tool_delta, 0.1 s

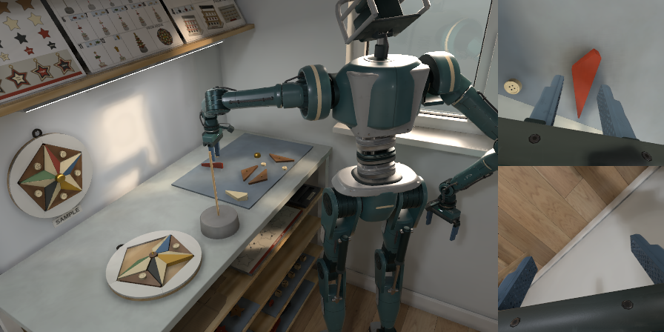R 724 1067 1279, -2 100 0, -44 -1 90, 110. L -212 778 1531, -1 100 0, -35 0 -94, 41. Base. Camera 1700, -4 48 88, 100 8 0

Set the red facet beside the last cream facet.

R500500500 L502500506500500501500 B500500500
